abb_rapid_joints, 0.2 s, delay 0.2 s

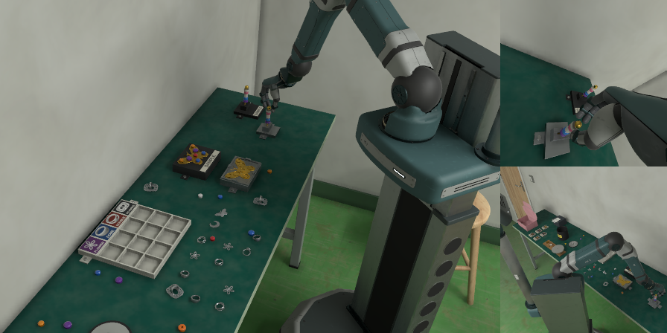R joints 86 54 105 -16 0, 115 -571 105, 0 0 -100, 7 -100 0, 23, tips 15 28 124, 24 66 125, 7 67 125. Torso joints 777. Base. Camera 965 846 1083, -39 -70 -60, -89 45 6
MoveAbsJ [86.0,53.8,105.0,-16.0,-0.3], vmax, fine, tool0;
g_MoveTo 23.3;
Set_thumb [15.5,28.1,124.0];
Set_index [23.7,65.7,125.2];
Set_middle [6.5,67.0,124.8];
Set_torso [776.6];
Set_base [0.0,0.0,0.0];

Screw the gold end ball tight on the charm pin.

MoveAbsJ [84.0,53.8,106.6,-21.0,-28.1], vmax, fine, tool0;
g_MoveTo 23.6;
Set_thumb [15.4,26.7,124.7];
Set_index [23.6,65.3,125.0];
Set_middle [6.5,66.2,125.0];
